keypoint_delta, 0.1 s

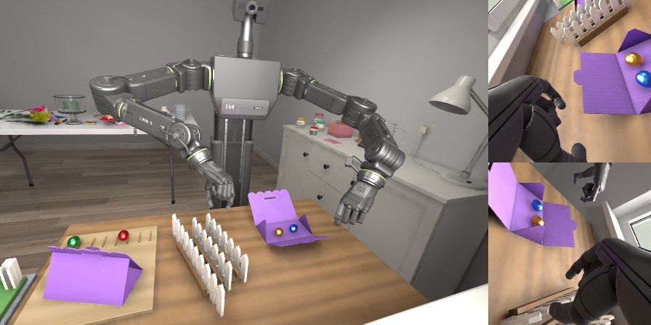R -43 318 524, 2 96 -26, 96 -9 -26, 21, tips 13 16 104, 13 63 106, 6 36 62, -8 34 55, -18 33 48. L 285 338 508, -4 100 5, 73 0 68, 31, tips 12 -9 91, 13 -69 91, 5 -37 62, -9 -33 56, -18 -33 50. Base. Camera 424, 2 35 94, 100 -7 0

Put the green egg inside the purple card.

R437496487493498496504500502t500500500i500500500m500500500r500500500l500500501 Lt500500500m500501501r500500500l501500500 B500500500
